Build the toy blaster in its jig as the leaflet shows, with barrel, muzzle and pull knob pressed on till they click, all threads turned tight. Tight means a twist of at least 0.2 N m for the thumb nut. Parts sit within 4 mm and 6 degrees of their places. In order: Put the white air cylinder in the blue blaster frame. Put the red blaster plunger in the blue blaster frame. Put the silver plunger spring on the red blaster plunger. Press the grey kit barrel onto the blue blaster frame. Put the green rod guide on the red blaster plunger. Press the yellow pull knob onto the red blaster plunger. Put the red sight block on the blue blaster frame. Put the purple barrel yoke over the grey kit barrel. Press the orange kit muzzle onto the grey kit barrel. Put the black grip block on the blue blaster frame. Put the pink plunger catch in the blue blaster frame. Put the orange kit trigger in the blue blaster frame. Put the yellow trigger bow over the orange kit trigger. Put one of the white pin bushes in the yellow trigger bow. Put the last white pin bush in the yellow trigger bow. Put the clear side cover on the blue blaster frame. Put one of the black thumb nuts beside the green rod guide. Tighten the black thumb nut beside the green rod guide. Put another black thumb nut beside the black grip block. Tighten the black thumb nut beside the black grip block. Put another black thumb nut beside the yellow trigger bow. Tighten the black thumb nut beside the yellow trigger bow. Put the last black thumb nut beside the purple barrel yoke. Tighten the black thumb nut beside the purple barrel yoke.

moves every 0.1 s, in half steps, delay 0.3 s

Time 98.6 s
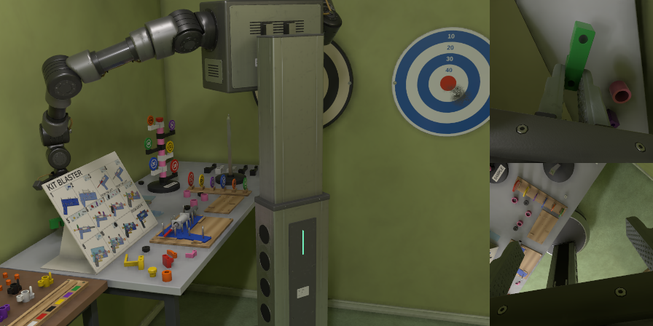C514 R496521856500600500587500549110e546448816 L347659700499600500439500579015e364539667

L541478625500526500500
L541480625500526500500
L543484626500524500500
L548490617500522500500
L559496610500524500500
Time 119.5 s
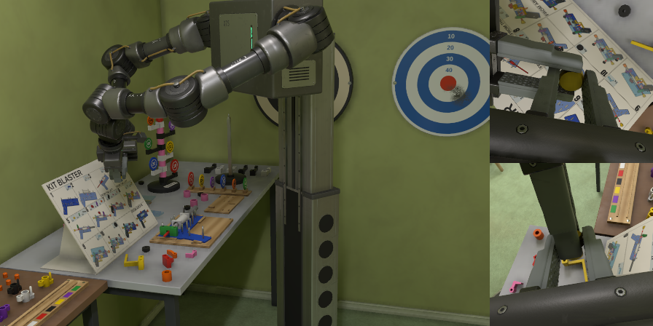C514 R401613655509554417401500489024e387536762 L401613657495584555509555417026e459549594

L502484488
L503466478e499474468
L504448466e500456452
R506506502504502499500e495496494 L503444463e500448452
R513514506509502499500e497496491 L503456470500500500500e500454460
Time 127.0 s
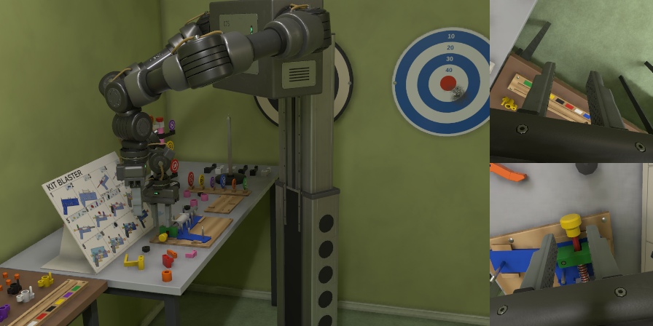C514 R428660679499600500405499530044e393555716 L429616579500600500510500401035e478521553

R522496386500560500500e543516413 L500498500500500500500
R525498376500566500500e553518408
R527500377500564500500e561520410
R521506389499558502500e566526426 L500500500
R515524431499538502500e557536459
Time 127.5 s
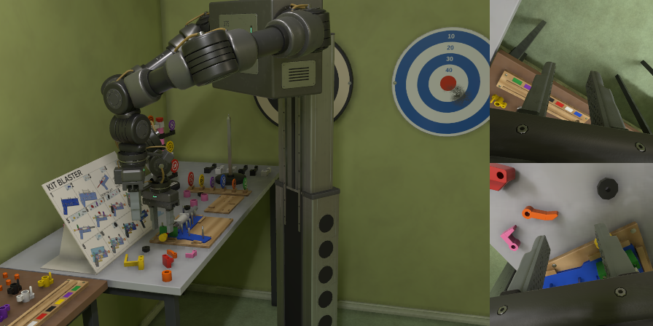C514 R432660659500600500423500564049e402559699 L429616575500600500510500401035e478520552

R507536471499518502500e540534485
R499528496
hold
R500502500498500499500
hold
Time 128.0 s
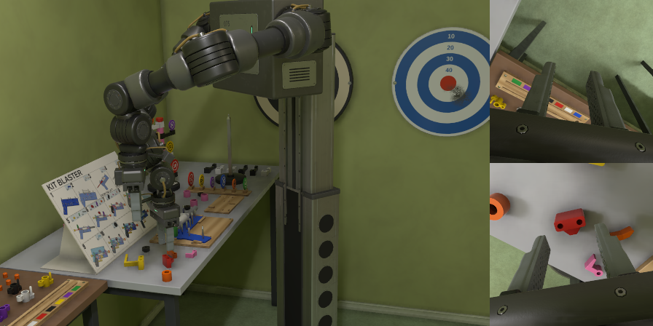C514 R436665640500600501450499587049e414566688 L429616575500600500510500401035e478520552

R500500500
R499502502
R499512502
R500524500500498500500
R501532498
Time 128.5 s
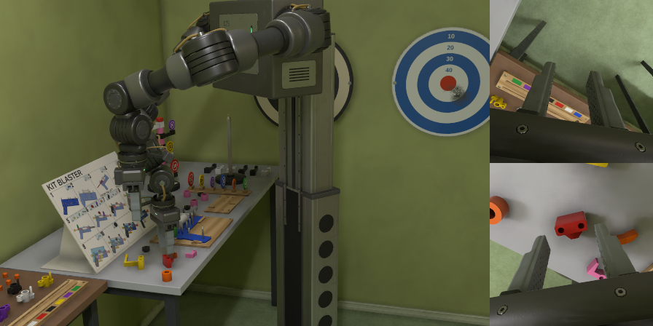C514 R436665640500600500450500587049e414566689 L429616575500600500510500401035e478520552

R501534498
R500530500
R500522500
R500510500
R500504500
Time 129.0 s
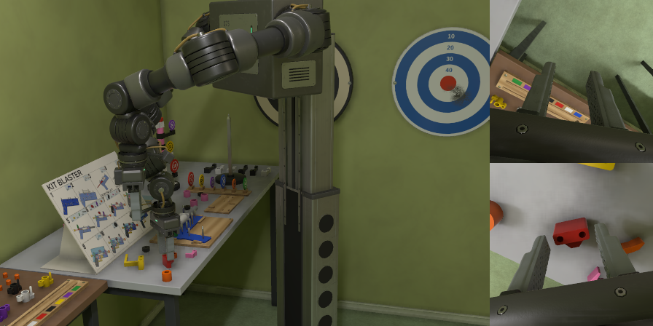C514 R436671639500600500449500586049e417568688 L429616575500600500510500401035e478520552

hold
R500500500500500500481
hold
hold
hold
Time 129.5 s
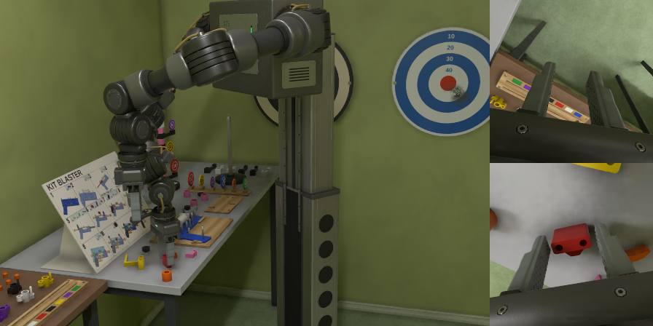C514 R436674639500600500449500586049e419570688 L429616575500600500510500401035e478520552

hold
hold
hold
R500500500500500500490
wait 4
R500462500500496500500
R501424502500488500500e458460502
R499394504500460500500
R500392513502432501500
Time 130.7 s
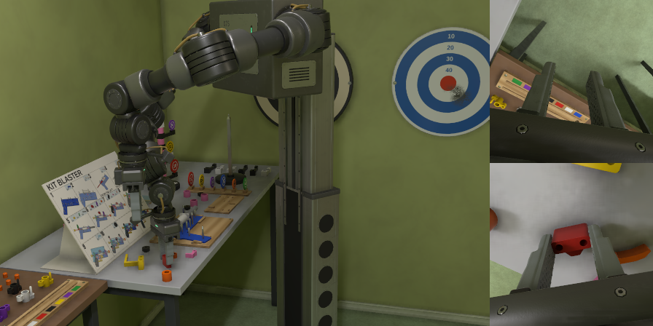C514 R436674639500600500449500586037e419570688 L429616575500600500510500401035e478520552

R497412539502414501500
R496450574502410499500
R493484605502410499500e444470560
R491504625500408500500e448478574
R494514630500410500500
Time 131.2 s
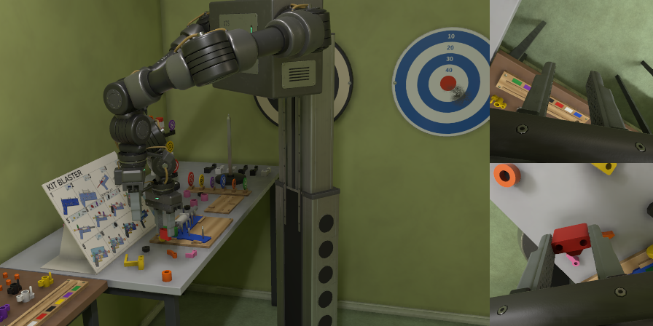C514 R436652642499600500419500558037e406556689 L429616575500600500510500401035e478520552

R493514632501410498500
R496514630502410499500
R494514628502410501500
R494514628500410500500e483510624
R494514628501410498500e493516646
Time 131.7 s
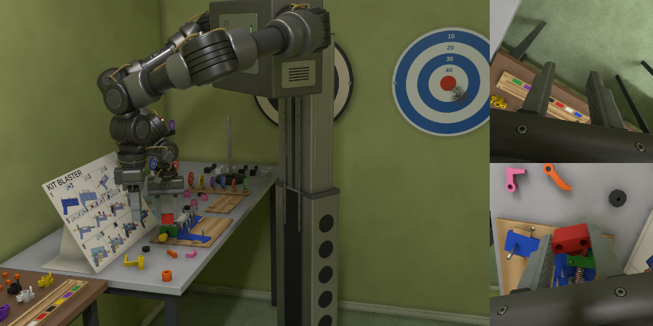C514 R433652676500600500403500475037e392551713 L429616575500600500510500401035e478520552

R494514630501410498500e505514661
R494518622500416500500e513502644
R495530586499440502500e517504601
R499538546499466502500e520514558
R500528515500486500500e515516526
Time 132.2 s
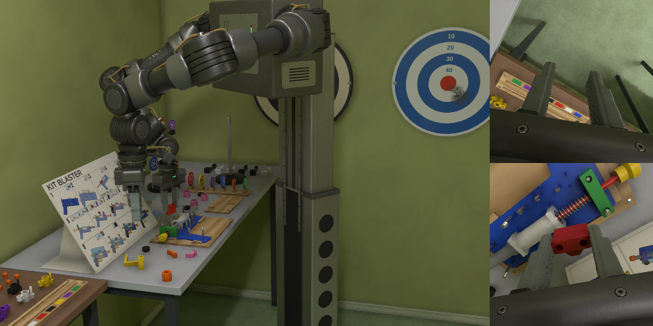C514 R432656709501600501450501413037e391553748 L429616575500600500510500401035e478520552

hold
hold
hold
R501504498
R499508496
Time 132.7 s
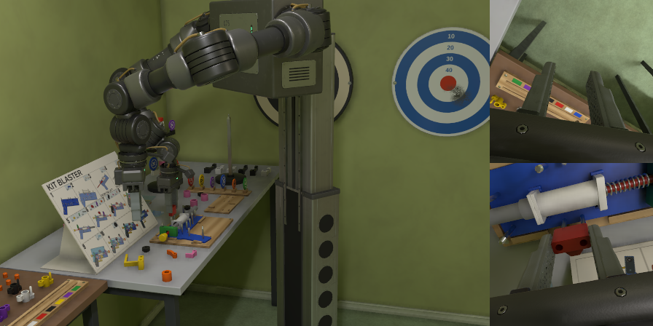C514 R431662718500600500471500404037e393555756 L429616575500600500510500401035e478520552

R499510496
R501510496
R502512499
R500510500
R500506500
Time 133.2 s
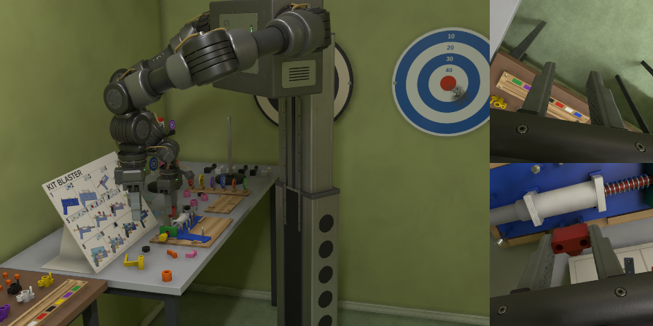C514 R431663717500600500471500404037e394557755 L429616575500600500510500401035e478520552

R500502500
hold
hold
R500506500
R500514500
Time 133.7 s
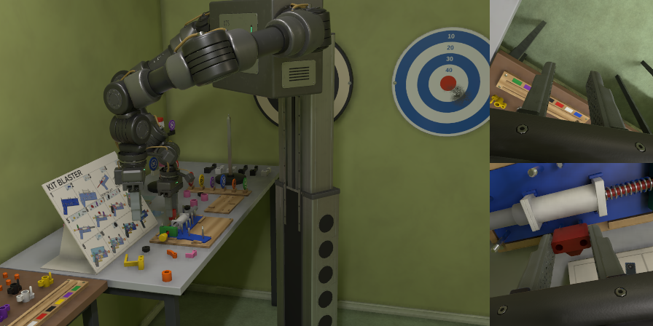C514 R431665717500600500471500404037e394557755 L429616575500600500510500401035e478520552

R500522500
R500524500
R500522500
R500516500
hold
hold
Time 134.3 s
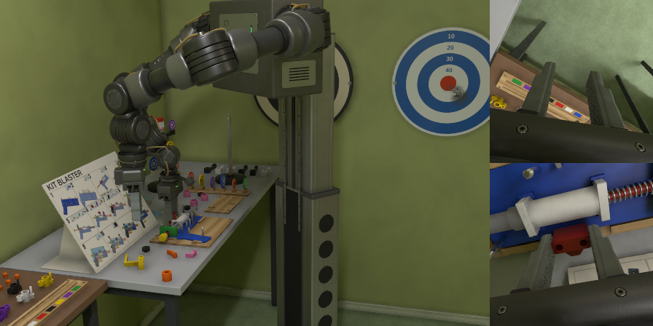C514 R431670717500600500471500404037e396560754 L429616575500600500510500401035e478520552

hold
hold
R500502500
R500500500500500500510
R500500500500500500506
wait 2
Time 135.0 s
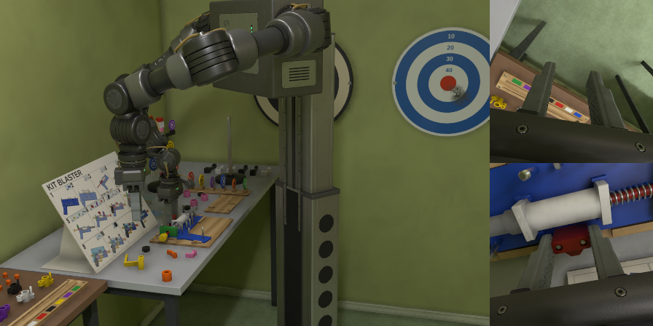C514 R431671717500600500471500404037e396560754 L429616575500600500510500401035e478520552

R500496500
R500480500
R500460500
R500450500
R499452502500500500528
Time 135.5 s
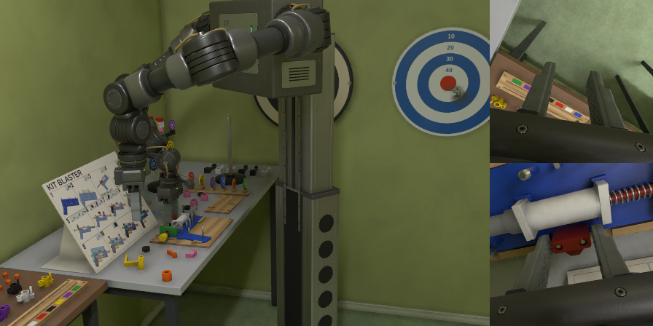C514 R431669717500600500471500404043e396560754 L429616575500600500510500401035e478520552

R497462511500504500500
R490470526500512500500
R478464552500522500500e496458560
R467452576500532500500e500438588
R459442594500540500500
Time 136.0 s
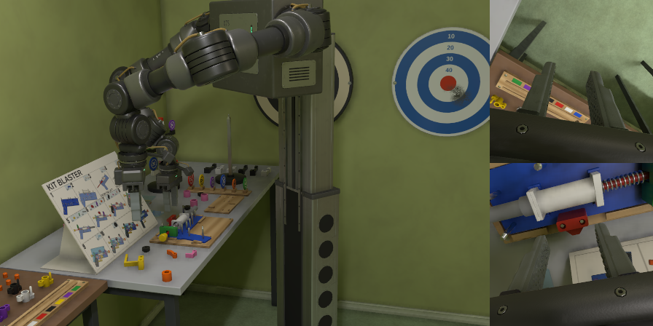C514 R431659718500600500469500405057e393554757 L429616575500600500510500401035e478520552

R456440604500544500500
R450464604500544500500
R445498598500542500500
R433532588500538500500
R421552574500534500500
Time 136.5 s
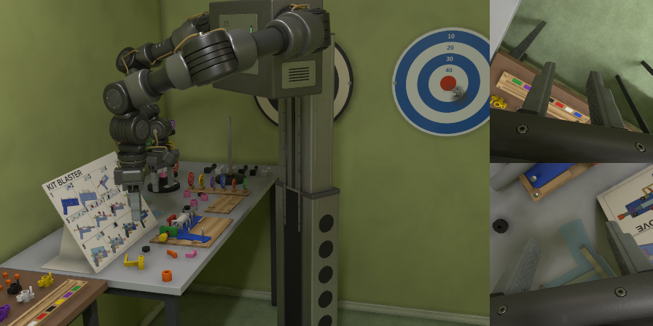C514 R421646739500600500441500420071e396539781 L429616575500600500510500401035e478520552

R404550548500528500500e495506490
R386540526500524500500
R369526504500520500500
R368520493502518501500
R373514476502516501500
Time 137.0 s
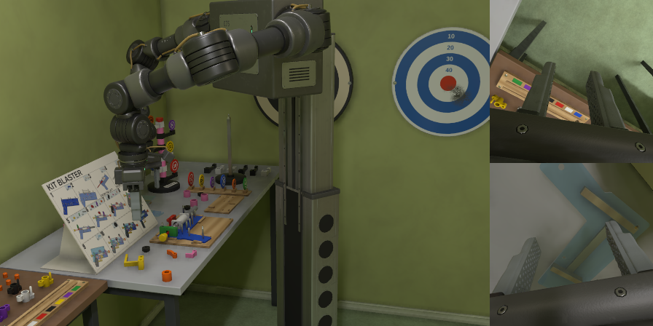C514 R398656758500600500418500443071e401533792 L429616575500600500510500401035e478520552

R384512461500518500500
R399506434499520502500e463522416
R410502412501520502500e461522400
R425500398501520502500
R440504400502518501500
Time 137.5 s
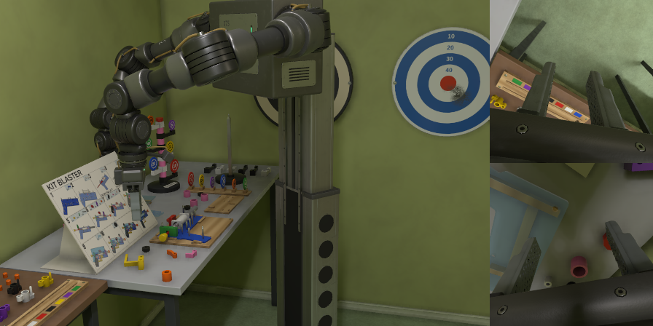C514 R367660750501600499410500457071e393539775 L429616575500600500510500401035e478520552

R464520433500512500500
R484536470500506500500
R497530497
hold
hold
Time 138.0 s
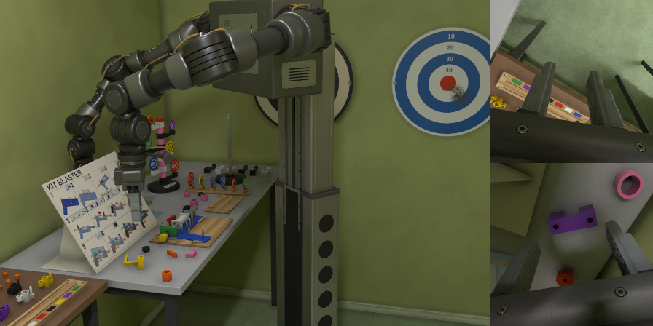C514 R354664731501600500405500469071e389547753 L429616575500600500510500401035e478520552

R502500501
R500502500 L501500498
R500512500
R499522502501500502500
R502532501
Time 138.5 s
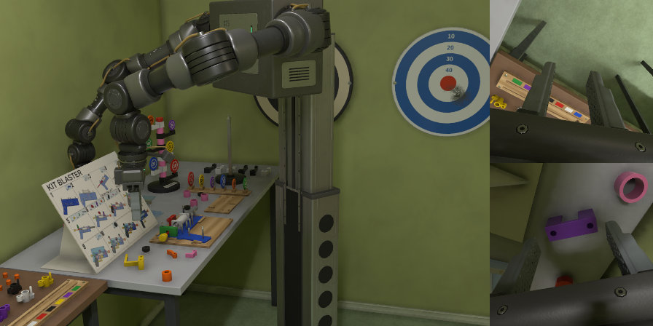C514 R354665731500600500405500469071e389549752 L429616575500600500510500401035e478520552

R501536502
R500530500
R500522500
R501510498
R502504501
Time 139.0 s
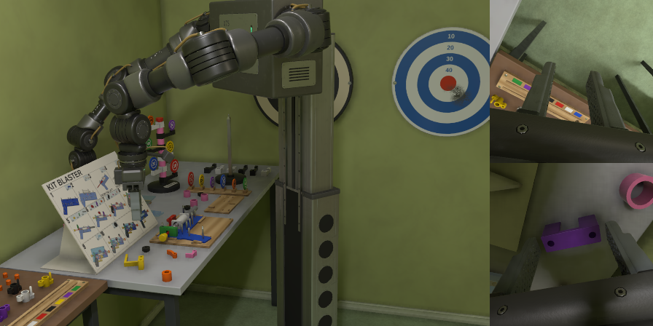C514 R354673731500600500405500469071e392555747 L429616575500600500510500401035e478520552

hold
R500500500500500500482
R500500500
hold
hold
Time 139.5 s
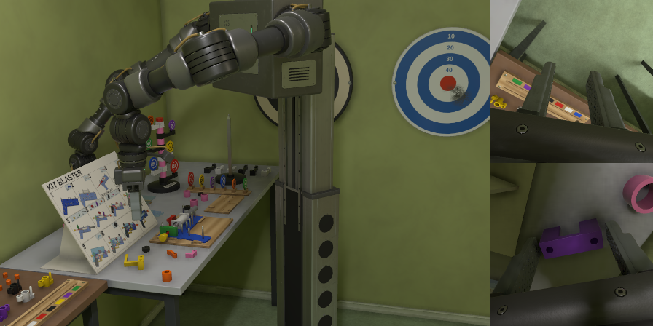C514 R354674731499600500405499469071e392557746 L429616575500600500510500401035e478520552

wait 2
R499478502500500500490
R502454507
R514444536500498500500
R530450568499494498500
R541458598499492498500e507444607
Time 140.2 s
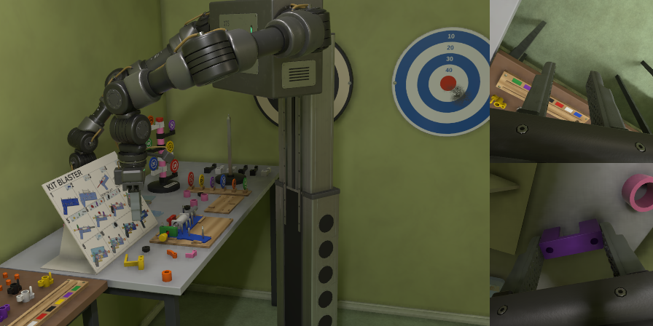C514 R354670731499600501405499469059e391553750 L429616575500600500510500401035e478520552

R549466607499492498500e518448606
R560474598500494500500e526456600
R573478583500496500500
R589478557500500500500
R604480536501504498500
